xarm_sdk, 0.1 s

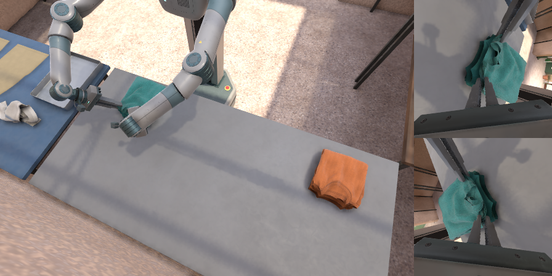R 665 -86 60, -45 41 -79, 59 -53 -61, 11. L 665 77 60, -47 -40 -79, -60 -51 62, 11. Base. Camera 965 647 979, -33 -23 -91, -46 89 -6
right.set_servo_cartesian([665.0, -85.8, 60.0, -142.3, -0.3, 48.2])
right.set_gripper_position(72)
left.set_servo_cartesian([665.0, 77.2, 59.9, 142.0, -0.2, -50.0])
left.set_gripper_position(71)
base.move(0.0, 0.0, 0.0)

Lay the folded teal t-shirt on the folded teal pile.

right.set_servo_cartesian([667.2, -88.0, 58.0, -142.3, -0.3, 48.1])
right.set_gripper_position(139)
left.set_servo_cartesian([667.3, 79.2, 55.9, 142.1, -0.1, -49.9])
left.set_gripper_position(137)
